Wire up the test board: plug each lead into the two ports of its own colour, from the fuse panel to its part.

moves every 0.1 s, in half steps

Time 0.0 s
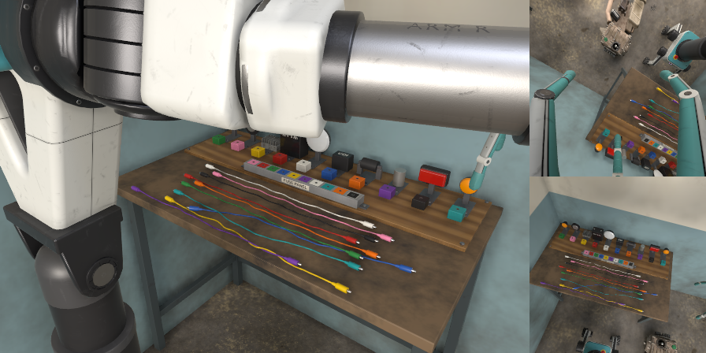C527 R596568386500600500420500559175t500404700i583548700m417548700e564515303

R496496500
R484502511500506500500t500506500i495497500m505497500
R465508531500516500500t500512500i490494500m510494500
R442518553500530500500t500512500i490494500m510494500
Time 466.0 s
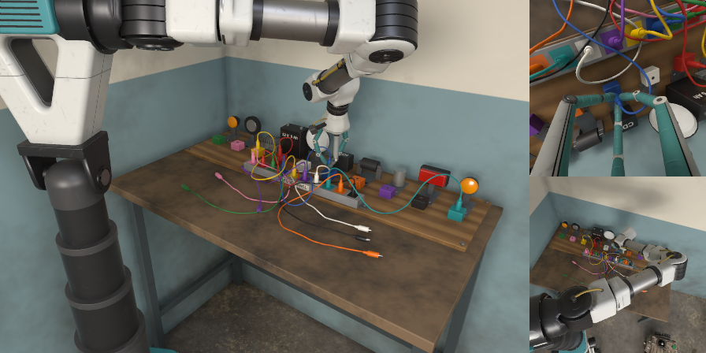C527 R550636538499595532494468595006t500489697i507505698m492506698e550522433

R502506501
R496506500
R493508497
R496508494
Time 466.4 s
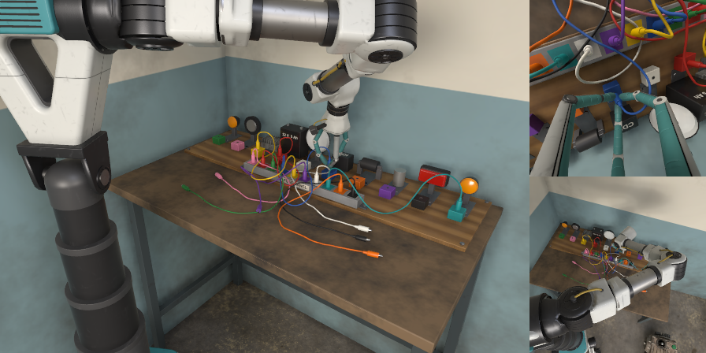C527 R550636538499595532494468595007t500489697i507505698m492506698e550523433

R499508491
R502510494
R502510496
R499510497
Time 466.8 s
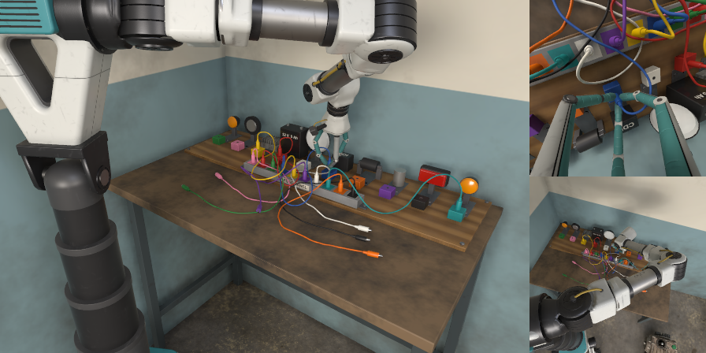C527 R550636538500595533494468594006t500490697i507506698m492506698e550523433

R497510497
hold
hold
R499510493503500503500t500518493i476485488m524484488
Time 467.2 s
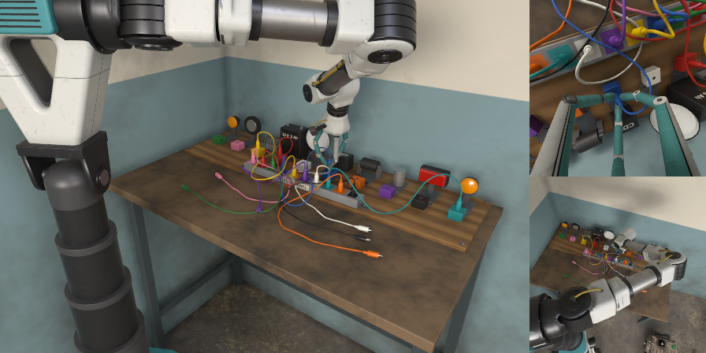C527 R550637538500595532494468594006t500490697i507506698m492506698e550523434

R499510491507500505500t500516494i478486489m522485489
Rt500515495i479487490m521486490
Rt500514495i480487491m520487491
R498510495i481487491m519487491
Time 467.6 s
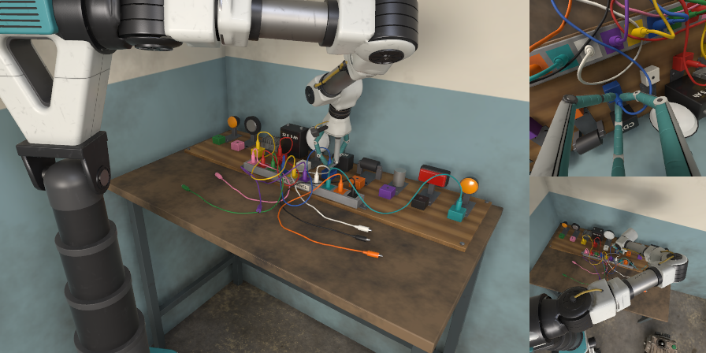C527 R550637537498593535495465593007t500490697i507506698m492506698e550523432

Rt500513496m518487492
Ri482488492
Rm518488492
Rt500513496m517488492
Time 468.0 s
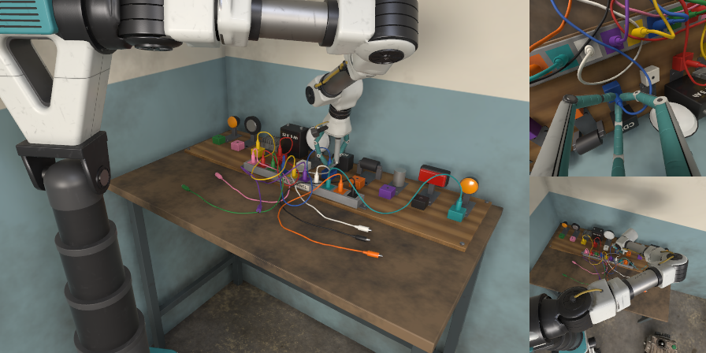C527 R550637537498593536495464593007t500490697i507506698m492507698e550523432

R496504498t500508498i488491495m512491495
R494498499t500500501i498497499m502497499
R494496499t500495502i505501501m495501501
R496496498497500501500i506502502m495501502
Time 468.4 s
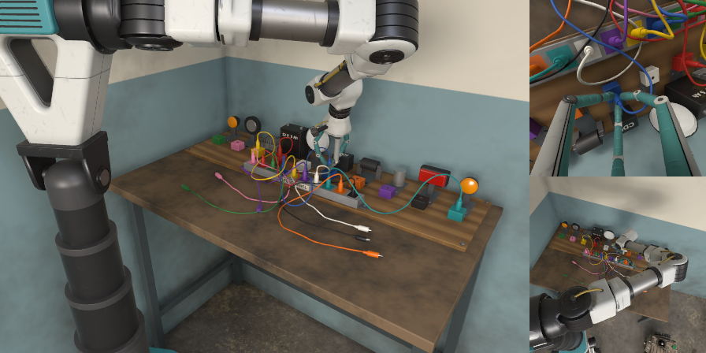C527 R550637538497594535495465593011t500487699i509506698m491507698e550523432

R499490502487500499500t500496501i506502501m495501501
R500480504475500498500t500499501i502501501
R497474507462500497500m499500500
R496470509458500497500t500501500i499500500m501500500
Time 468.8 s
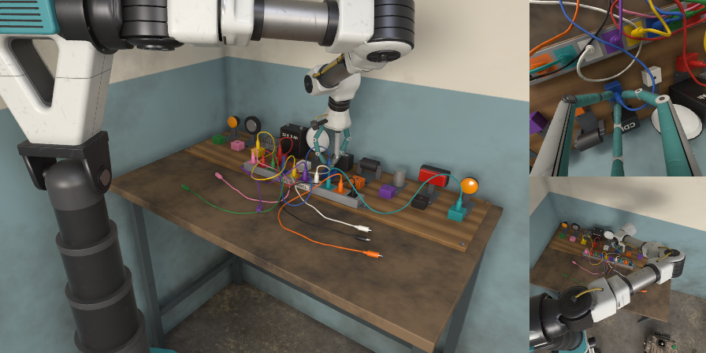C527 R550635538498597523495477597019t500484700i514508700m486508699e550523437

R495468511456500496500m501500500
R494468508458500497500
R495474507468500497500
R495484502481500498500
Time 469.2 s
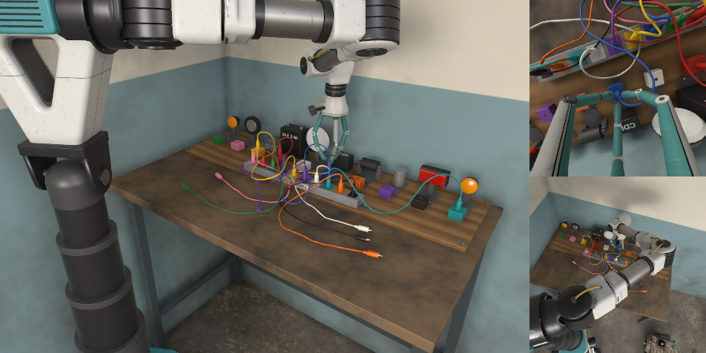C527 R550631538499600502495498600017t500485700i513507700m487508699e548523449

R496492498
hold
hold
hold
R494496504e498498510
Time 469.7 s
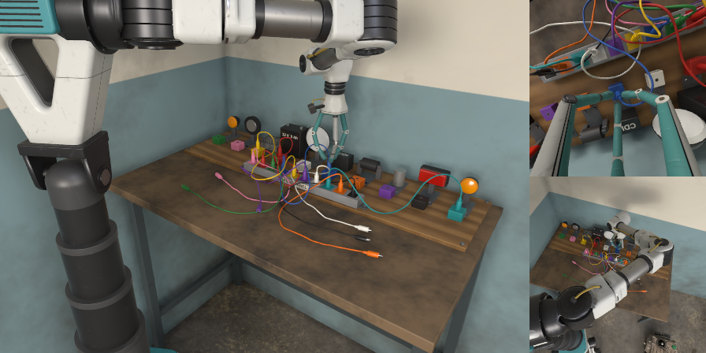C527 R550631538500600500495500600017t500485700i513507700m487508699e547523452

R492496508e496498514
R492496509e496496514
hold
hold
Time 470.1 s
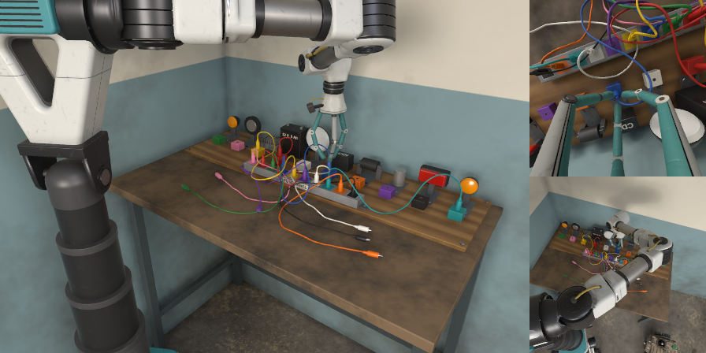C527 R549631539500600500495500600017t500485700i513507700m487508699e547523453

hold
hold
Rt500503500i497499500m502499500
Rt500506500i495497500m504498500
Rm504498500
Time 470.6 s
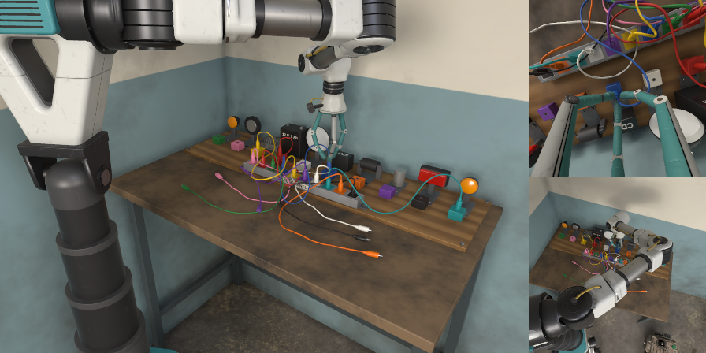C527 R549631539500600500495500600010t500489700i510505700m489506699e547522453

Rt500506500i495497500m504498500
Rt500506500i495497500m504498500
Rt500506500i495497500m504497500
Rt500500499i495497500m500499500
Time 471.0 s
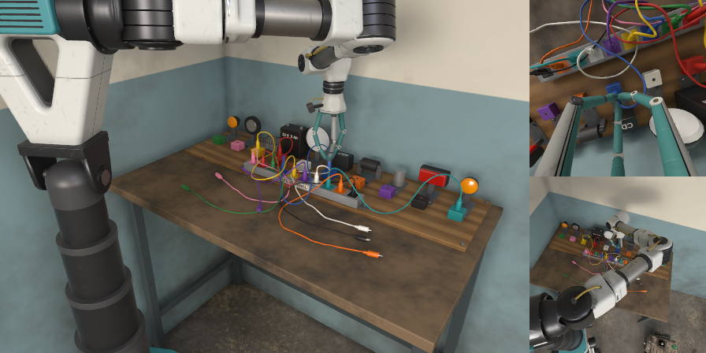C527 R549631539500600500495500600003t500494701i506503700m492506700e547522453

Rt500506498i494497498m505496498
Rt500511496i489494495m511493495
Ri489494494m513493495
hold
Ri490494495
Rm512492495
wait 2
R499498491i491495496m511493496
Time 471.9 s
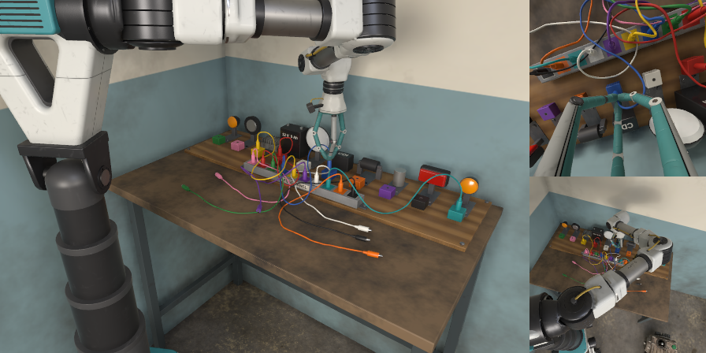C527 R549631539500600500495500600000t500495700i504502700m491506700e547522453

R501500483t500508497m510493496
R501502483i492495496m510494496
R501504487
R499510493i491495496m510493496
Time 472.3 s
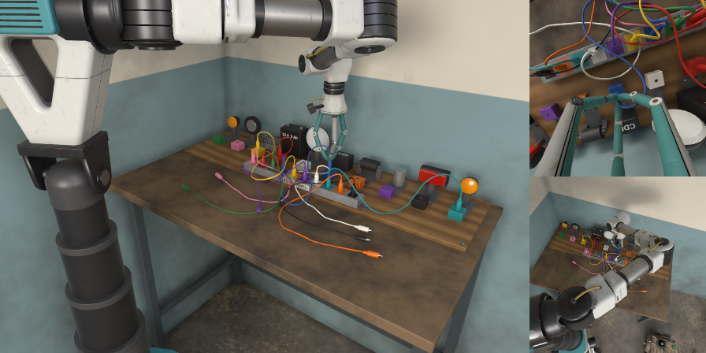C527 R550631537500600500495500600000t500496699i504503699m491506700e547522452

R498514495t500508497i490494496m511492496
R498518495t500509497
R499522493t500508497
R499524493
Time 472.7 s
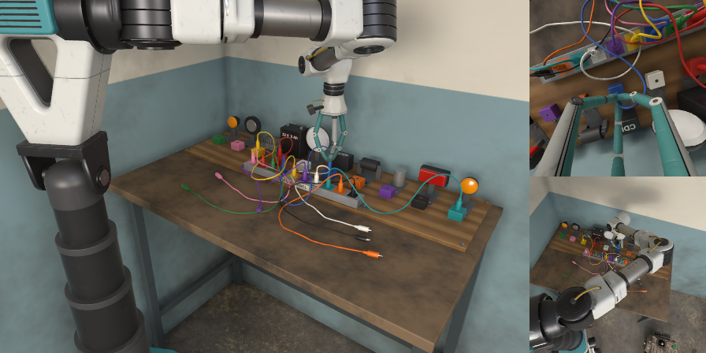C527 R550631537500600501495499600000t500496699i504503699m491506700e547523452

R499528493
R499530491
R498532488
hold
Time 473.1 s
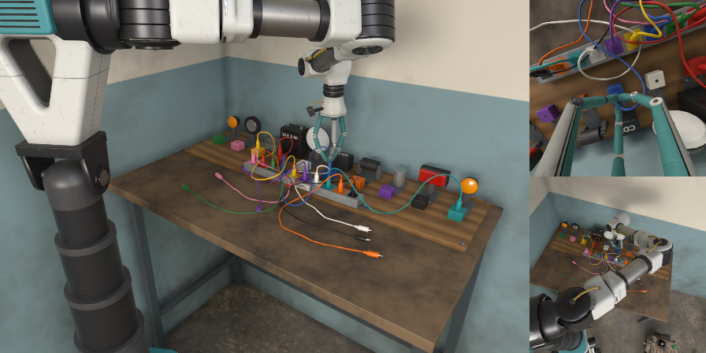C527 R550633538500600501495499600001t500497698i504503699m491508700e547523452

hold
hold
R499514493
R500506496
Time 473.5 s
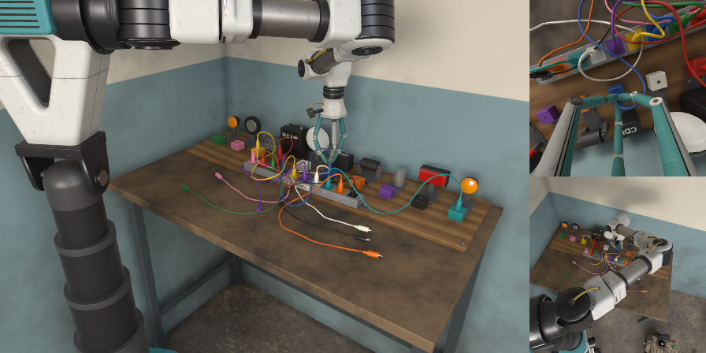C527 R550634537500600501495499600001t500496699i504503700m491507699e547524452

R500500496
R500494496
R500492496
R499492497
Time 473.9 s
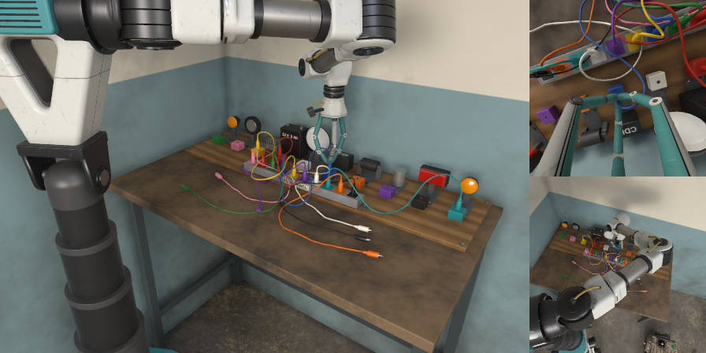C527 R550633537500600500495500600001t500496699i504502700m491507700e547523452

R499492497
hold
hold
R496496498i491495496m511492496
R494498499t500503498i496498497m506494496
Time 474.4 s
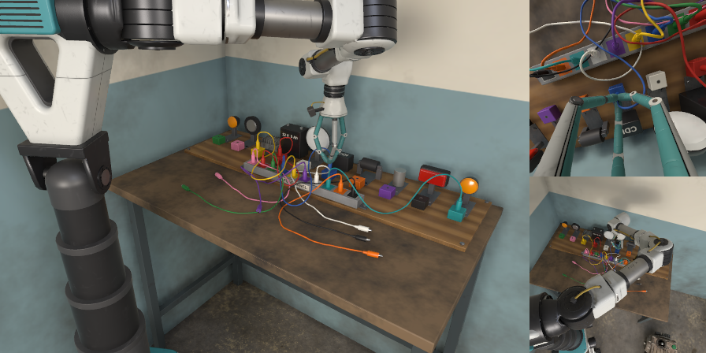C527 R550633537500600500495500600001t500495699i504502700m491507700e547523452

R494496499t500493500i505504499m498499498
R494488499t500486500i512507500m493502499
R495464496t500486501i513508501m492503500
R497438488i511507501
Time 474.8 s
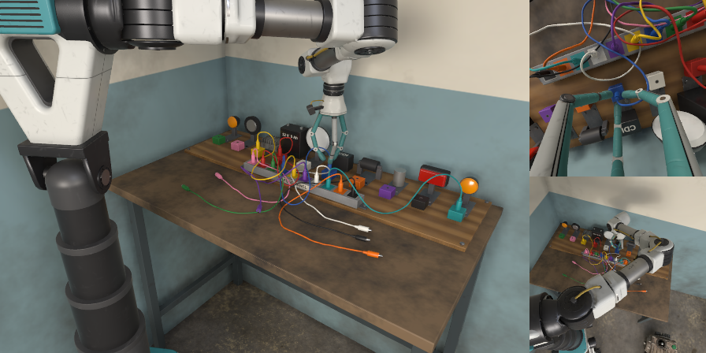C527 R549630537500600500495500600024t500481700i516509699m484509699e548523451

R499418462498496499500t500498500i507504500m498501500
R499410436498492499500i502502500
R500420409495480496500i498499500
R501438392492466494500
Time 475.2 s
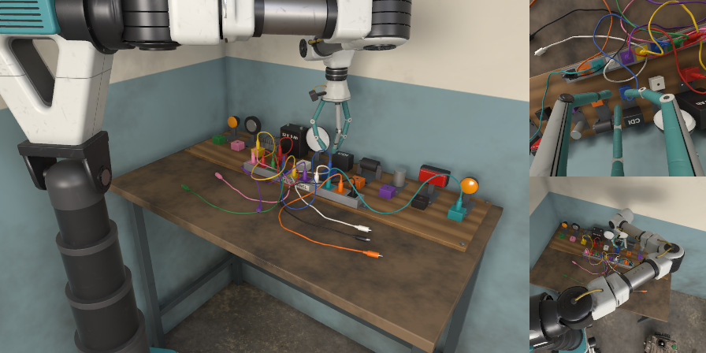C527 R550618527501600499489501599027t500480699i518511700m483509699e550519441

R500456378490458493500
R501468367488454493500i499499500
R500478358488454493500
R502484355488456493500
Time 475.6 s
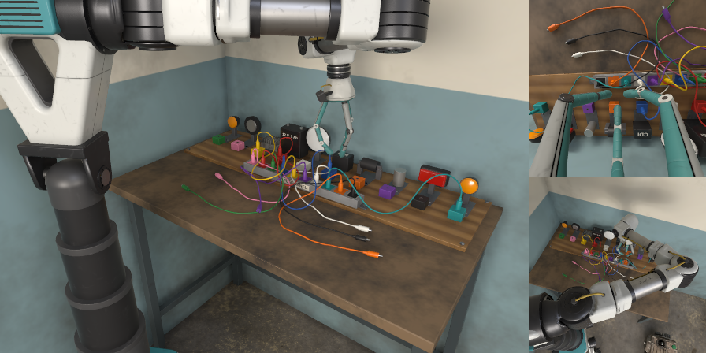C527 R551613507506600494465507593026t500480699i517510700m483509699e551517424

R501492352488458493500e483492377
R502498353490458493500e479494378
R501506352490458493500e471492376
R501512352490458493500e464490376
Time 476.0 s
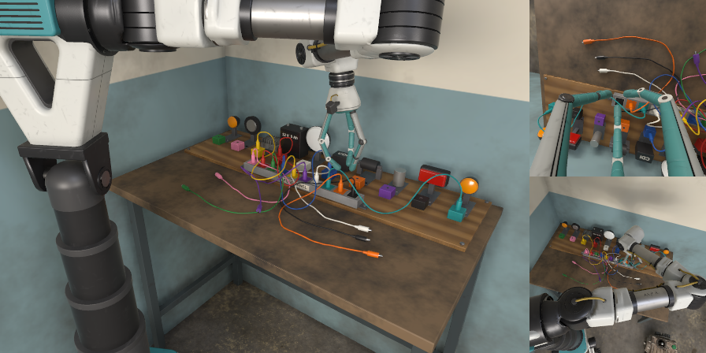C527 R552613484512599491445514582026t500480699i517510700m483509699e548516404

R500520354490456493500e457486381
R500528358488456493500
R499538367488454493500
R498546377488452493500
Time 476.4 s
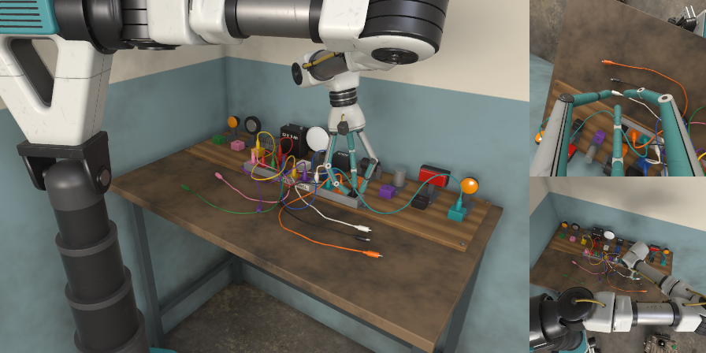C527 R553617464517598489430520568026t500480699i517510700m483509699e541513386

R497554396488450493500e468474443
R498560414488450493500
R496566437490456493500
R497570457492466494500
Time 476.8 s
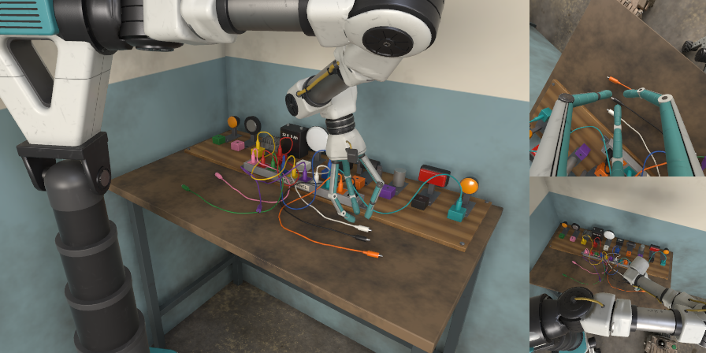C527 R553628448525596489414527544026t500480699i517510700m483509699e537509379

R498568475495478496500
R497562488
R498542495498496499500e513514521
hold
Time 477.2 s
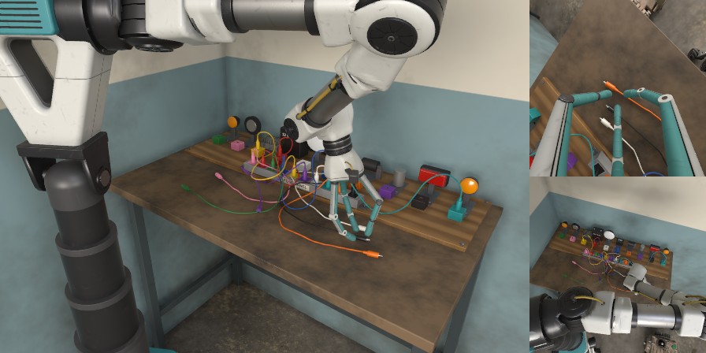C527 R554637446527596488412529537026t500480699i517510700m483509699e539509383

hold
hold
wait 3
R499498502
hold
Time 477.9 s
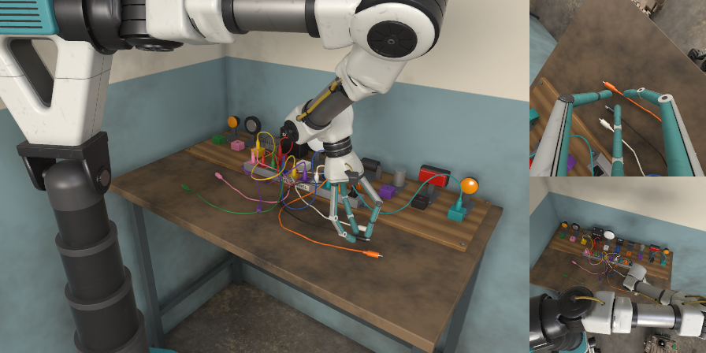C527 R554638446527596488412529537026t500480699i517510700m483509699e540510383

hold
R512510497i499500500
R525520491499498497500t500510497i487493496m513493496e508496517
R532530486500498496500t500502500i498499500m502499500e512490527
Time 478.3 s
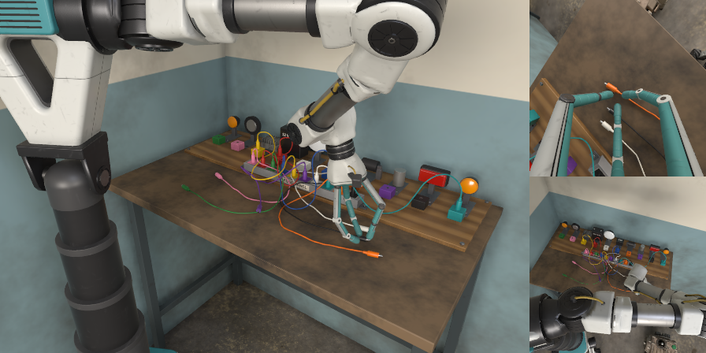C527 R556640445527595488412530537012t500486698i510506698m490506697e540510384

R532534486500498496500t500506499i492495498m508496498
R524532489t500519493i478487490m522487490
R518528493t500502499i497498499m503498499e512500527
R509522495t500492503i509506504m491506504e511498524
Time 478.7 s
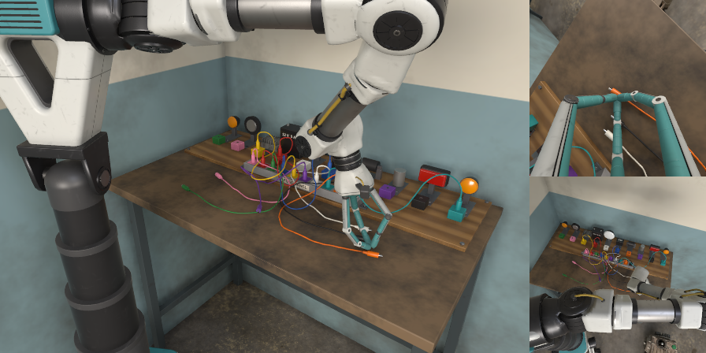C527 R561645444529595488412531536001t500491697i506502696m494502696e542510388

R503518497m491506504e511498529
R498516499t500496502i506504502
R498514499
R501512498
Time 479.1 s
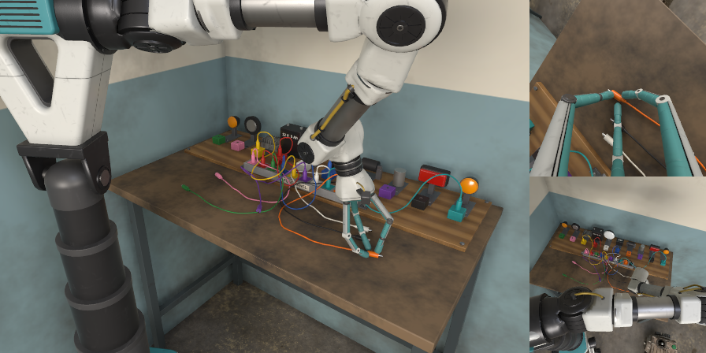C527 R561647443529595488412531536018t500484699i513508699m487507700e543509391

R504508495
R509508495
R511508494
R509508495499500502500
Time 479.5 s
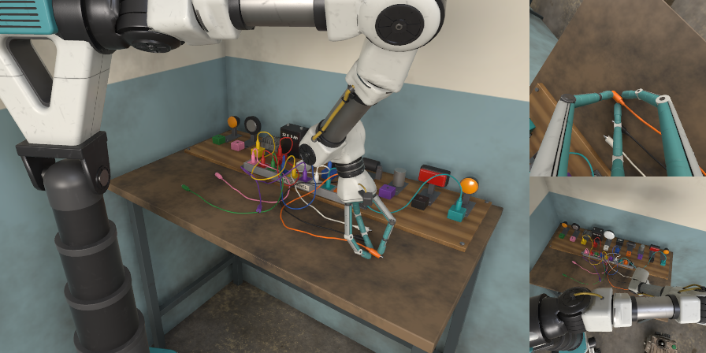C527 R562648443530595488412532536018t500484699i513508699m487508700e544509392

Rt500502500
Rt500501501
hold
hold
R498506499497500497500t500498501i496498500m504498500
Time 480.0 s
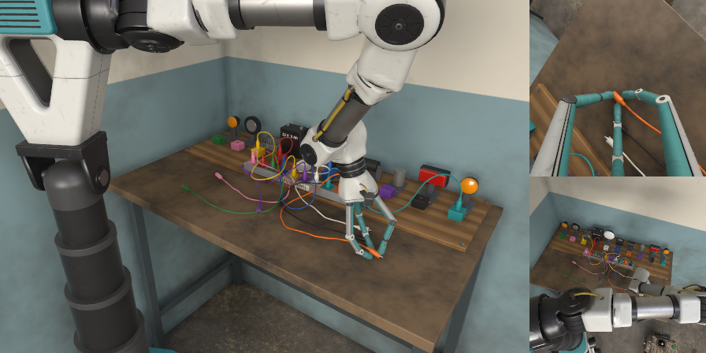C527 R563648443530595488412532536017t500486699i513508699m487508700e544509392

R498506499497500492500
Rt500498500i496497500m505498500e509500524
R501506498t500504499i496498498m503498498
Rt500508498i493496497m507496497
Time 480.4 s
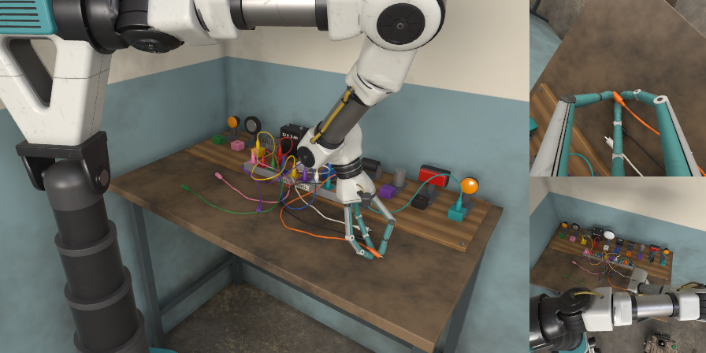C527 R563648443533593487414535536013t500485699i511506700m491506700e545509394

R501500498
R496486498m506496497
R494468499i493494497m506495497
R493446501t500507498i491493496m508494496
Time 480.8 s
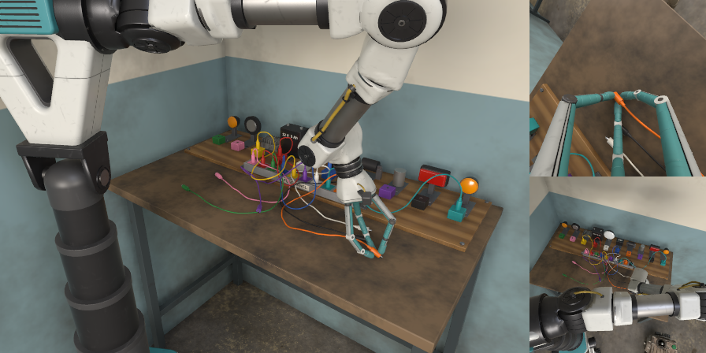C527 R563647443533593486414536536010t500487699i510506699m491505698e544508394

R490434502t500507497i489494495m509494496
R493444501t500508497i488494495m510494496
R493466501t500509497i487493495m511493496
R496484500t500510497i487492495m513492495
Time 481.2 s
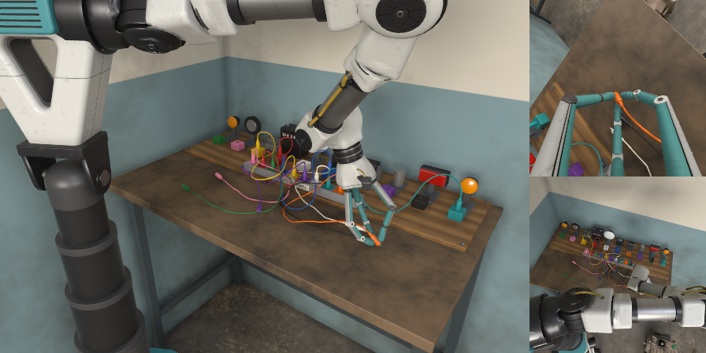C527 R562639443533594487414535536009t500488698i509506698m491504698e542504389

Rt500511496i486491494m514492494
hold
hold
R491472507t500513495i482489492m517490492
